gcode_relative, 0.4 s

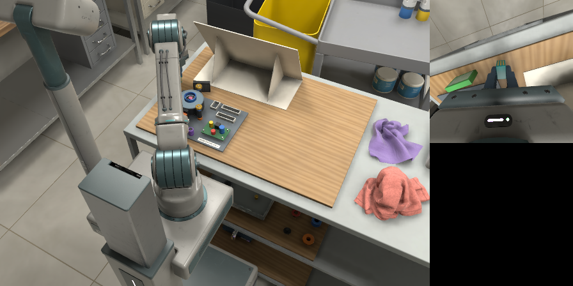R 589 347 57, 0 0 -100, 97 -23 0, 19. Base. Camera -467 -446 1180, 55 33 -77, 48 -88 -3

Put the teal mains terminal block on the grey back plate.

G91 G1 X-13.0 Y-47.7 Z63.6 A0.1 B-0.2 C-17.6 S10.0
